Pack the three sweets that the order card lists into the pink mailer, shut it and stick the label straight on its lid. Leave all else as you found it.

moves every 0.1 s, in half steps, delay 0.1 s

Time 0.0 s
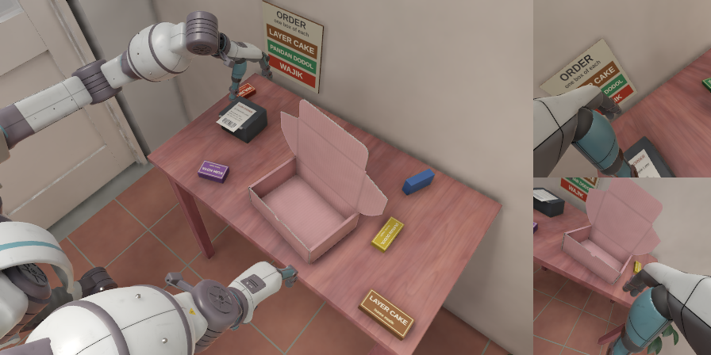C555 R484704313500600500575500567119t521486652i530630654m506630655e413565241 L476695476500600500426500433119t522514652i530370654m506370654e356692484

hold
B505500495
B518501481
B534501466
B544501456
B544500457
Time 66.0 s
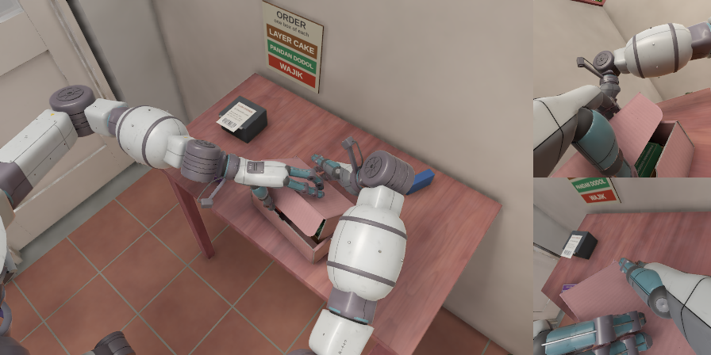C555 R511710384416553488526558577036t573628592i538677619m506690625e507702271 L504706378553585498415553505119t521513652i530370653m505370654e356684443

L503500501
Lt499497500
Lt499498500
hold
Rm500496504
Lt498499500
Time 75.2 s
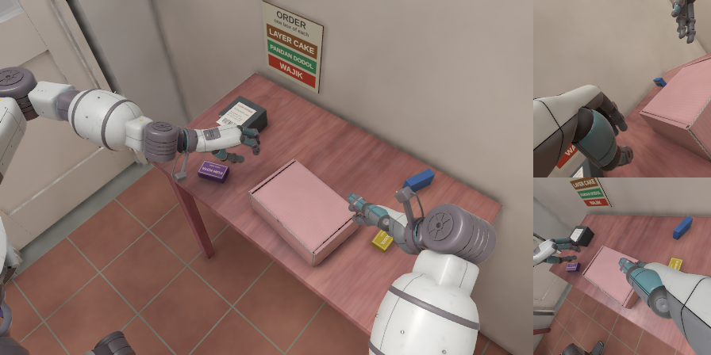C555 R527688337419557488527555579034t573628592i538677620m506687630e514689233 L471712424546585526418552475030t522468653i530418655m506417654e317671446

L445514579509482469500t500497499e419528480
L445512579509482469500t500494499i500502499m500501500e434522478
L447516578509482469500t499500500i500499500m501500500
L448518578509482469500
L454526569507484474500t500503501
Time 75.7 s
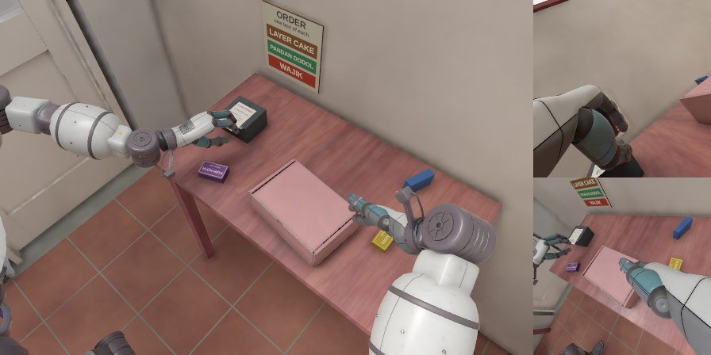C555 R527688337419557488527555579034t573628592i538677620m506687630e514689233 L457715446562567541441574469024t522463652i530420654m506418654e296677441

L470540546504488483500
L489544521503494492500
L499526509
hold
L500500500500498500500
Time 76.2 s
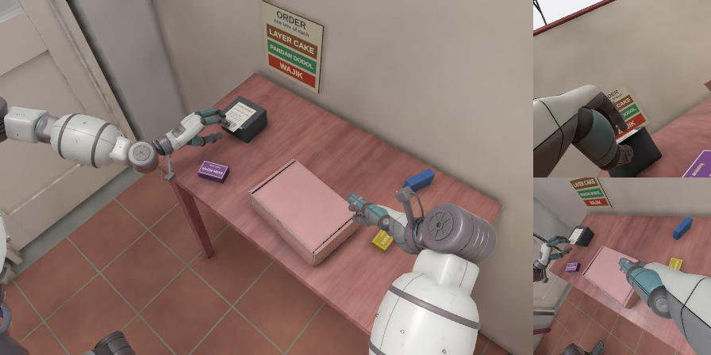C555 R527688337419557488527555579034t573628592i538677620m506687630e514689233 L450722456567556548454583468028t521467653i530418654m506418654e292682438

hold
hold
hold
L511500513e510496505
L520498524
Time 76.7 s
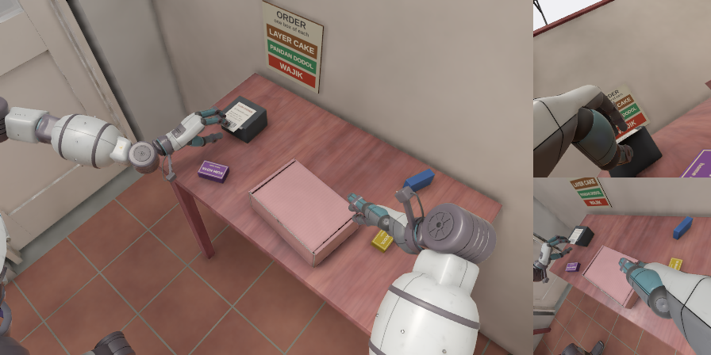C555 R527688337419557488527555579034t573628592i538677620m506687630e514689233 L450722457567556549455583467028t521466653i530418654m506418654e292683438

L523498527
L518500525
L510500515
hold
hold
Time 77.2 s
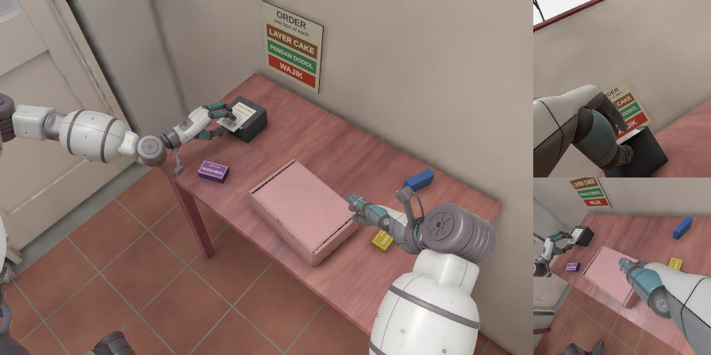C555 R527688337419557488527555579034t573628592i538677620m506687630e513689233 L455722462567556549455583467028t521466653i530418654m506418654e296683439

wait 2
Lt500496500i500503500m499503500
Lt500494500i500505500m499504500
Lm500504500
Lt500495500i500505500m500504500
Lt500495500i500505500m500504500
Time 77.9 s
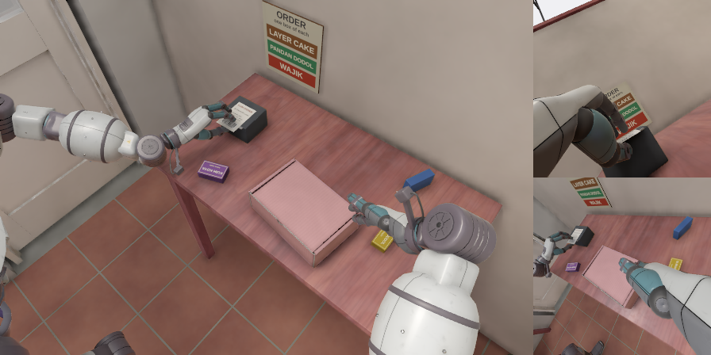C555 R527688337419557488527555579034t573628592i538677620m506687630e513689233 L455722462567556549455583467019t522462653i530422655m506421654e296683439

Lt500495500i500505500m500504500
Lt500495500i500505500m500504500
Lt500495500i500505500m500504500
Lt500495500i500505500m500504500
Lt500495500i500505500m500504500
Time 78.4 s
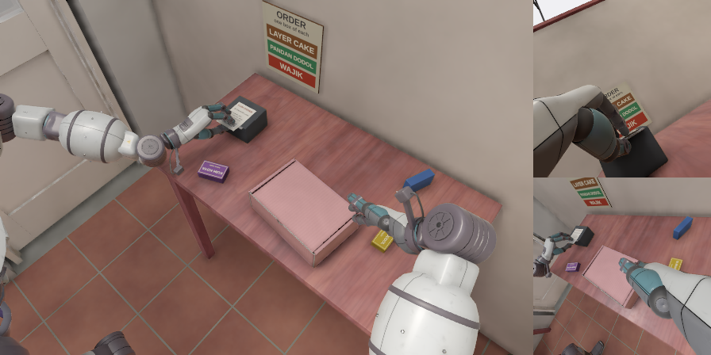C555 R527688337419557488527555579034t573628592i538677620m506687630e513689233 L455722462567556549455583467004t522454654i530430655m506428654e296683439

Lt499500500i500501500m500504501
Li500500499m500505500
Lt500498499i500502499m500502500
Lt500492498i500506498m500500499
Lt501488497i500509498m500501499
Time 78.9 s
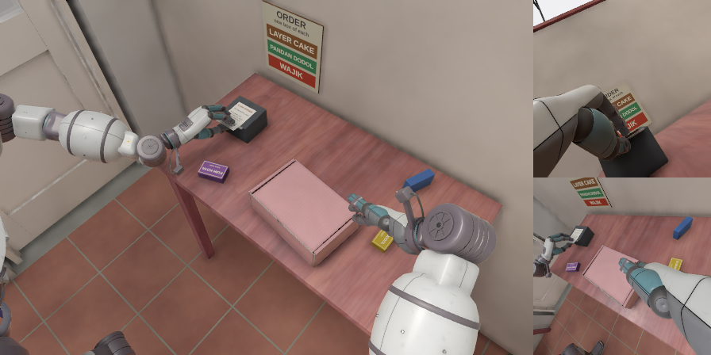C555 R527688337419557488527555579034t573628592i538677620m506687630e513689233 L455722462567556549455583467001t521453654i530431655m506432655e296683439

Lt501486496i499511497m500503498
Lt501489496
hold
hold
L502484499
